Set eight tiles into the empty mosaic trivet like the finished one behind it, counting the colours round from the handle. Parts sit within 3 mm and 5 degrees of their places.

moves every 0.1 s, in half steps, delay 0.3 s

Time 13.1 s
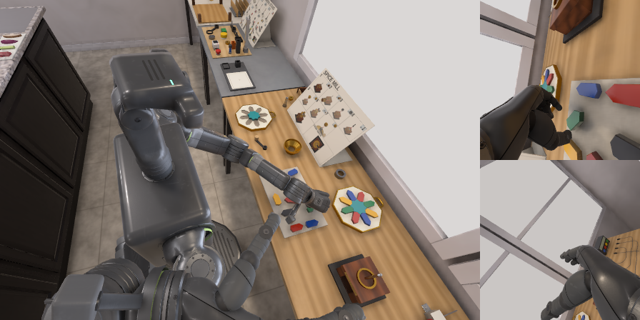C555 R519565258580497559559502420096t515488623i521606624m504606625r487607622l472604602e455610188 L588706339521587544409500542026t515482624i515425626m506456574r490460566l479461560e503675385

L500512502
L500512502
L500512502
L502512502
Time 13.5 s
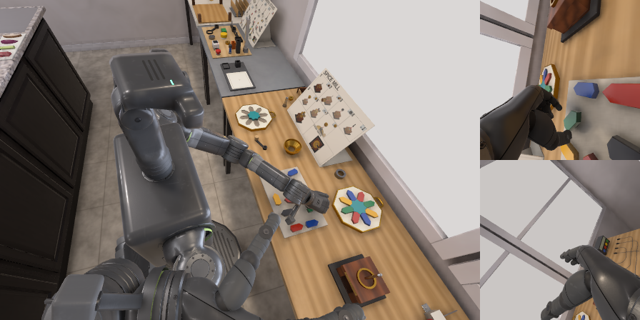C555 R519565258580497559559502420096t515488623i521606624m504606625r487607622l472604602e455610188 L588709339521587544409500542026t515482624i515425626m506456574r490460566l479461560e503676385

L502512502
L500512502
L500512502
L500512502
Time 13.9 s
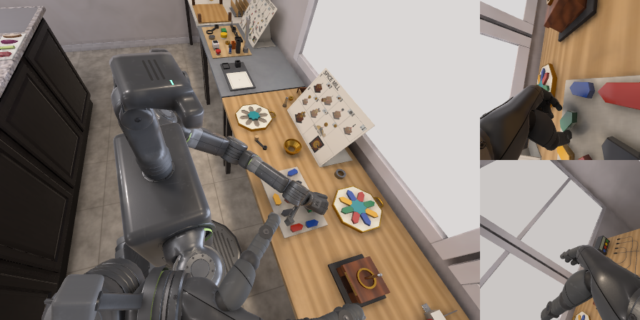C555 R519565258580497559559502420096t515488623i521606624m504606625r487607622l472604602e455610188 L588711339521587544409500542026t515482624i515425626m506456574r490460566l479461560e502677385

L500512502
L500500502t501500500i500499500
L500498504
hold
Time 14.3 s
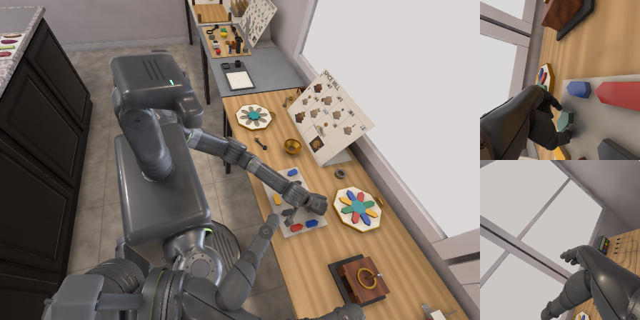C555 R519565258580497559559502420096t515488623i521606624m504606625r487607622l472604602e455610188 L588713339521587544409501542026t514482624i515425626m506456574r490460566l479461560e502677384

hold
hold
hold
L500498502500502500500t500498500i500502500
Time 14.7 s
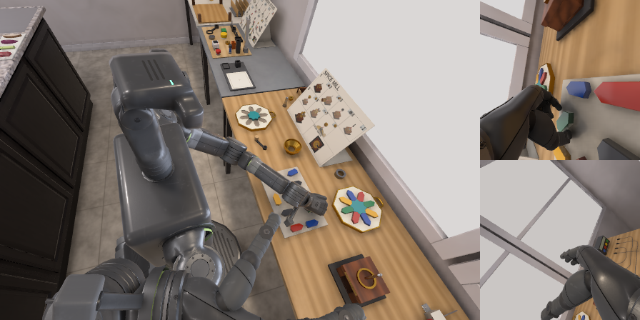C555 R519565258580497559559502420096t515488623i521606624m504606625r487607622l472604602e455610188 L588713339521587544409500542027t515482624i515424626m506456574r490460566l479461560e502677384

L500496502t500493499i500507499m500500498r500500498l500500498
Lt500495500i500505500m499500500r500499500l501500500
Lt500492500i500508500m500500501r500500501
L500498504t500490500i500510500m500500501r500500501l500500501
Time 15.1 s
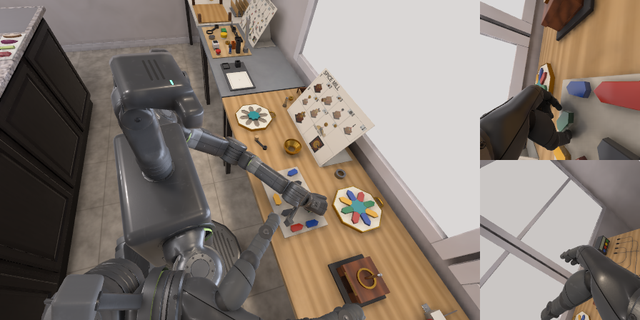C555 R519565258580497559559502420096t515488623i521606624m504606625r487607622l472604602e455610188 L588713339521587544410500543026t515482624i515425626m506456574r490460566l479461560e502677385

Lt500499500i500502500
Lt500495499i501506498m500500499r500500498l500500499
Lt501490497i502511496m500500497r500500497l501500497
Lt501488497i501512497r500500497
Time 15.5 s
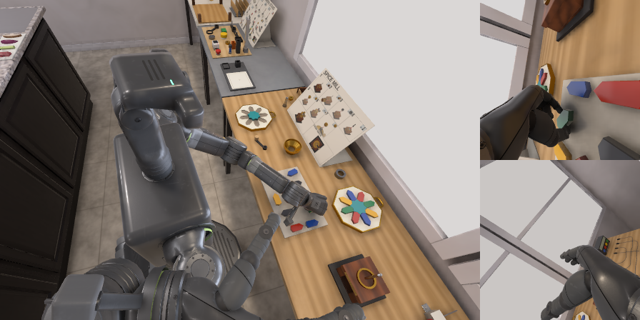C555 R519565258580497559559502420096t515488623i521606624m504606625r487607622l472604602e455610188 L588713339521587544410500543013t515473624i515434626m506457574r490460566l479461560e502677385

Lt501488497m500500497r500500497l501500497
Lm500500497r500500497
L502494502m500500497r500500497l500500498
L500484504m500500497r500500497l500500498
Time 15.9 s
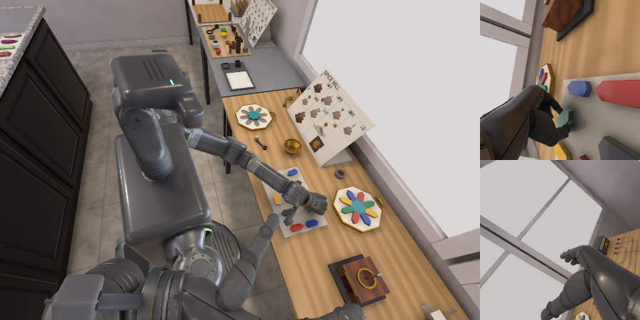C555 R519565258580497559559502420096t515488623i521606624m504606625r487607622l472604602e455610188 L588712339521587544410500543011t515472624i516436625m506456572r490460564l479461557e502677385

L495466514500504500500
L486450531500506502500m500500497r500499497l500499498
L475440554500510502500
L463442577498514500500m500500497l500499498
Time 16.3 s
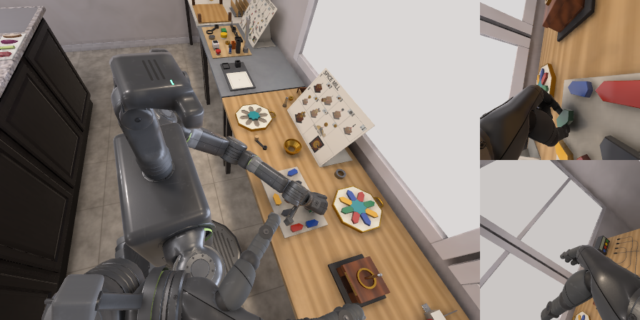C555 R519565258580497559559502420096t515488623i521606624m504606625r487607622l472604602e455610188 L588711339521587544410500543011t515472624i515436625m506456568r490460560l479461555e502677385

L454452595498516500500
L451462601500518500500m500499498r499499499l500499499
L449470604500520502500e439478604
L449474606500520502500e431472603
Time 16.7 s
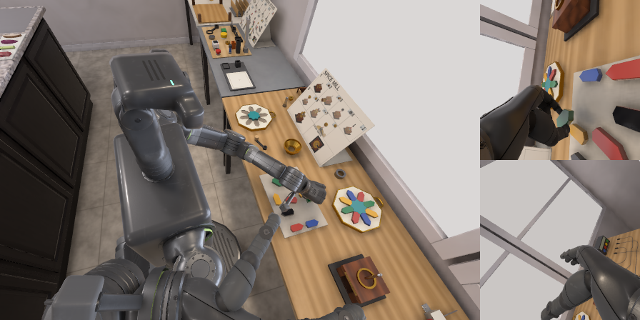C555 R519565258580497559559502420096t515488623i521606624m504606625r487607622l472604602e455610188 L583701348524587542413500549011t515472624i515436625m506456565r490459557l479460552e499675396

L449480606500520502500r500498499l500499499e422470597
L449486606500520500500e414468590
L447488608500520500500
L447490608500520500500
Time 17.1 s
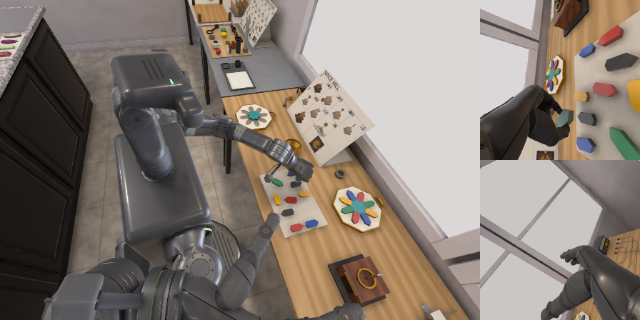C555 R519565258580497559559502420096t515488623i521606624m504606625r487607622l472604602e455610188 L573694368529587539420500560011t515472624i515436625m506455563r490458556l478459551e487672417

L447492608500520502500
L449494608498520502500
L449496608498520502500
L449500608500518500500
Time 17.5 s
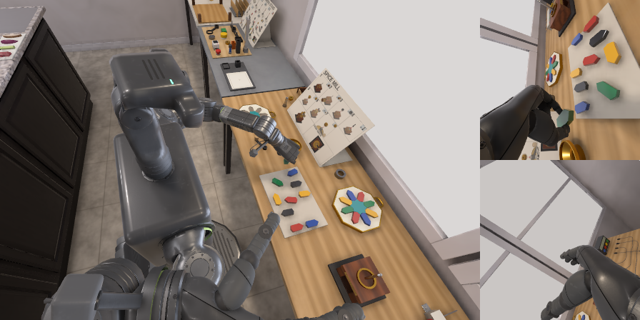C555 R519565258580497559559502420096t515488623i521606624m504606625r487607622l472604602e455610188 L561691391535587534431500572011t515472624i515436625m506455563r490457556l478458550e464662437

L449502606500520500500
L449504606500520500500
L449506606500520502500
L449508604500520502500
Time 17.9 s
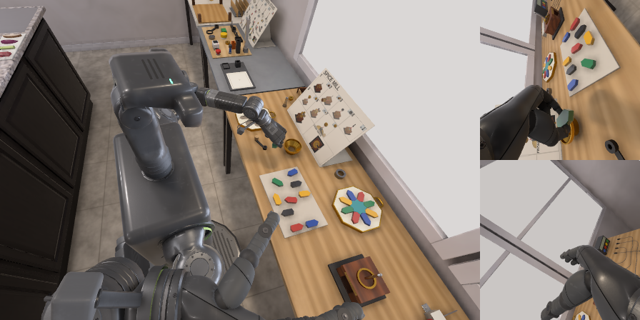C555 R519565259580497559559502420096t515488623i521606624m504606625r487607622l472604602e455610188 L552690410539587529440500580011t515472624i515436625m506455563r490457556l478458550e449654444

L449510604500522500500
L451510603500522500500
L451514603500520500500
L451518603500520500500
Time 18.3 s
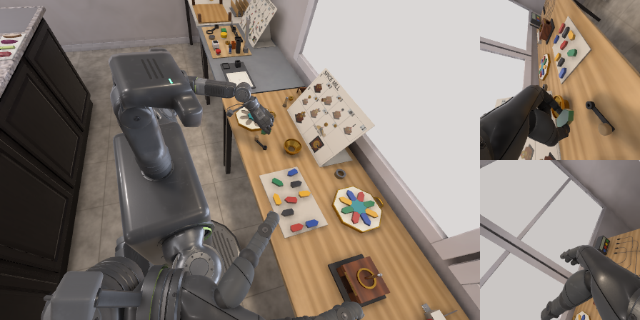C555 R519565259580497559559502420096t515488623i521606624m504606625r487607622l472604602e455610188 L540692433543587523452500588011t515472624i515436625m506455563r490457556l478458550e433644447

L451522601500520502500
L451528601500520502500
L456534591500518500500
L463540577502516500500
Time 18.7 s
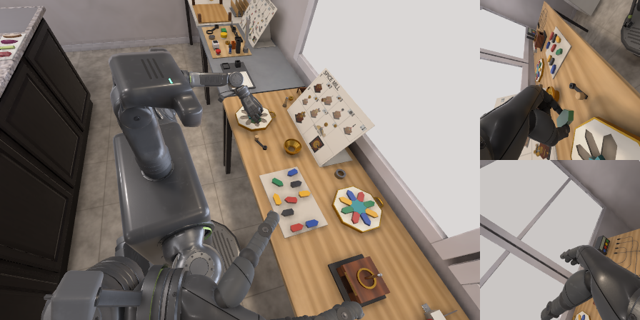C555 R519565259580497559559502420096t515488623i521606624m504606625r487607622l472604602e455610188 L529695454546587517465501594011t515472624i515436625m506455563r490457556l478458550e430643447

L475538554502512502500
L488534531502506502500
L497522512
L500510502e500496502
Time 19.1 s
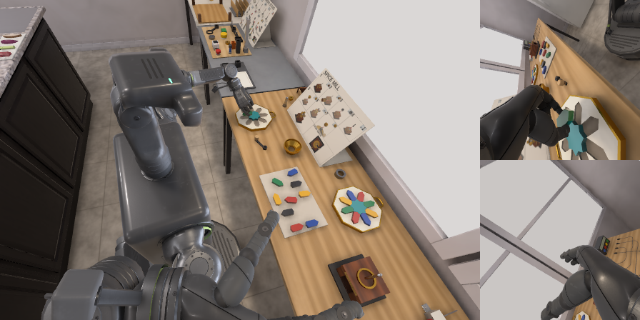C555 R519565259580497559559502420096t515488623i521606624m504606625r487607622l472604602e455610188 L521701469548587511475501597011t515472624i515436625m506455563r490457556l478458550e434647446

hold
hold
hold
hold
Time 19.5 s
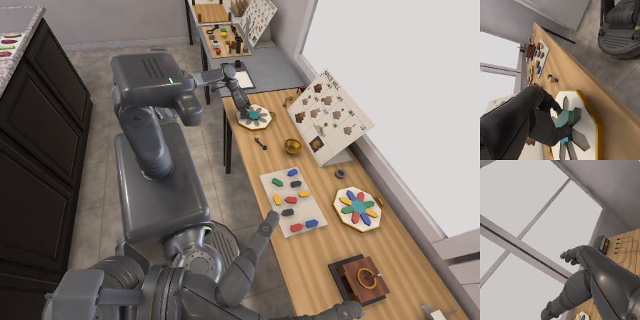C555 R519565259580497559559502420096t515488623i521606624m504606625r487607622l472604602e455610188 L519706473548587510478500598011t515472624i515436625m506455563r490457556l478458550e437649446

hold
hold
L504498498t500488497i502511497
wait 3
L502500498
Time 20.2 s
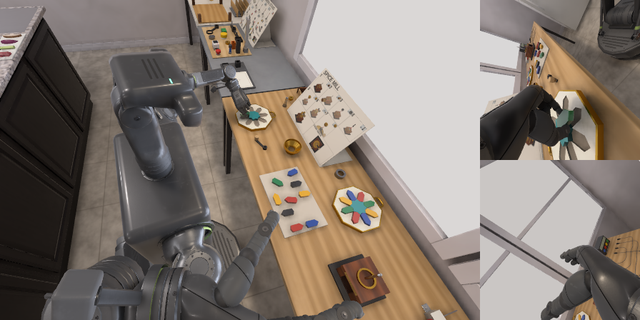C555 R519565259580497559559502420096t515488623i521606624m504606625r487607622l472604602e455610188 L519706473547587511478500598011t515472624i515436625m506455563r490457556l478458550e437648446

L498502496
L496504494500498500500
L498506496
L500510498
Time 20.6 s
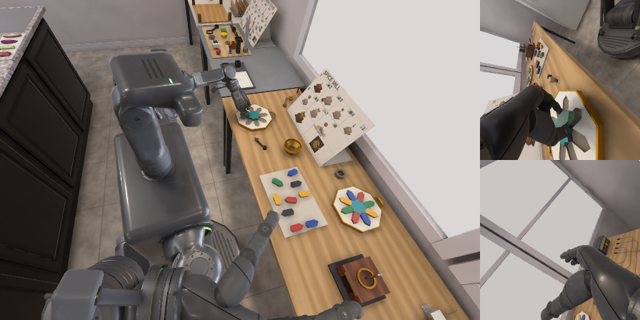C555 R519565259580497559559502420096t515488623i521606624m504606625r487607622l472604602e455610188 L519706473547587511478500598011t515472624i515435625m506455563r490457556l478458550e437648446

L502512498
L504512498
L504510500
L504508500
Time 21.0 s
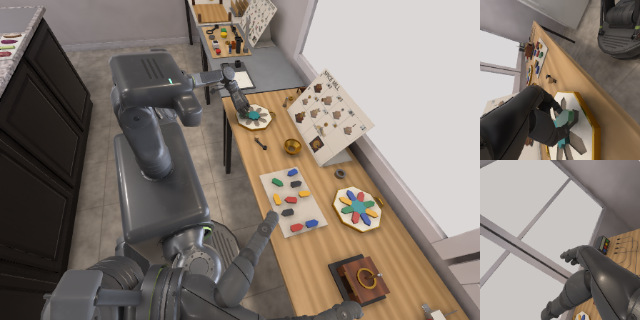C555 R518565259580497559559502420096t515488623i521606624m504606625r487607622l472604602e455610188 L518708473547587511477500597011t515472624i515435625m506455563r490457556l478458550e436648446

L504508500
L504506500
hold
L502500500
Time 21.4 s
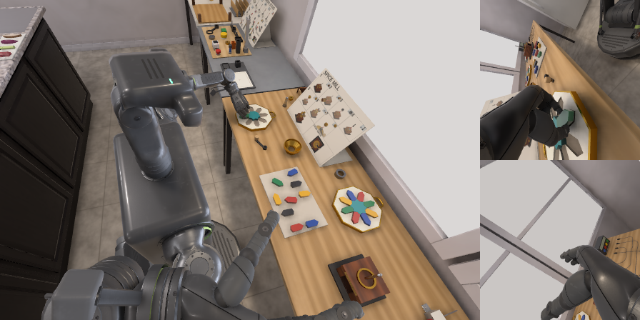C555 R519565259580497559559502420096t515488623i521606624m504606625r487607622l472604602e455610188 L519710473547587511477500597011t515472624i515435625m506455563r490457556l478458550e437650446

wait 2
Lt501493498i501507498
L502498500t500499500i500501500
Lt500501500i500499500
Lt500501500i500498500
Lt500502500i500498500
Lt500502500i500498500
Lt500503500i500497500m500500502r500501501l500501501
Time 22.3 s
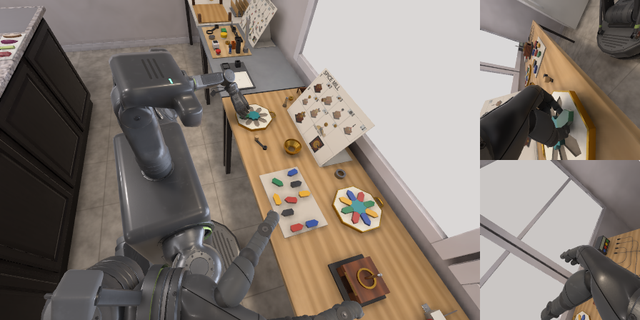C555 R519565259580497559559502420096t515488623i521606624m504606625r487607622l472604602e455610188 L519711473547587511477500597014t515474624i515434625m506455563r490457556l478458550e437650446

Li500497500m500501506r500501502l501503503
L504490498m500500506r500502506l500501504
L504480494m500500506r500501504l501501503
L509464481500502500500i500499500m500500505r500503504l501501505
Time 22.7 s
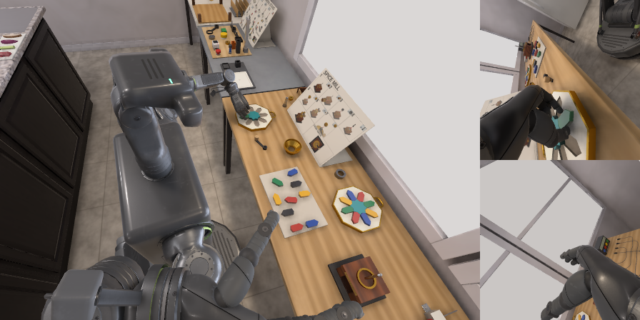C555 R519565259580497559559502420096t515488623i521606624m504606625r487607622l472604602e455610188 L519711473547587511477500597017t514476624i515432625m506455563r490457556l478458551e437650446

L516452463m500500502r500502504
L526446436500504500500m500500502l500500504
L534452412500506500500m500500502l500500502
L539460397500508500500r500499501
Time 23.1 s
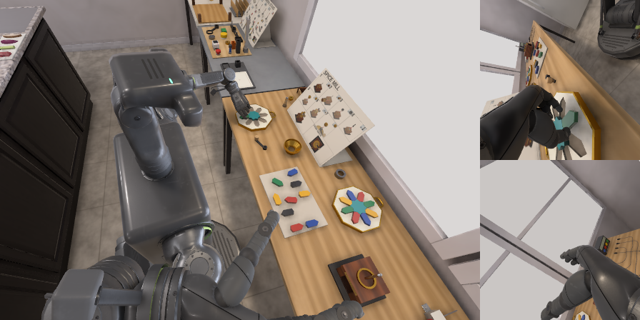C555 R519565259580497559559502420096t515488623i521606624m504606625r487607622l472604602e455610188 L520706471548587511478500597019t514477624i515429625m507456572r490460562l479461557e435647446

L543468391500508500500r500499501e498490502
L545474389500508500500r500499501e508496501
L545482387498508500500t501501500e518506501
L545486387498508500500
